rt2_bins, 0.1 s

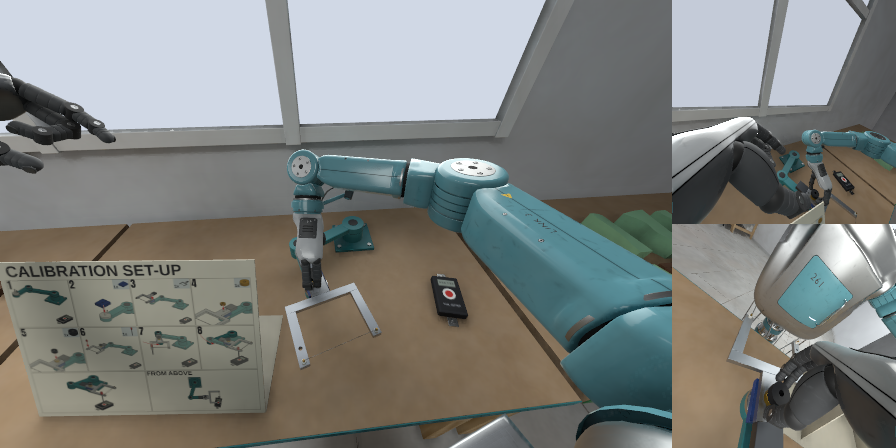R 462 -92 147, 0 0 -100, -92 39 1, 35, tips 15 22 125, 23 72 126, 7 72 125. L 499 171 452, -41 -71 -58, -87 50 0, 43, tips 15 -7 124, 15 -87 126, 6 -43 74. Base. Head -20 40. Camera 157 -30 548, 72 -26 -64, -34 -94 0

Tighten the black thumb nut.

0 128 128 128 128 128 128 161 128 128 128 128 128 128 128 128 128 128 128 128 128 128 128 142 128 128 128 128 128 128 128 128 128 128 128 128 128 128
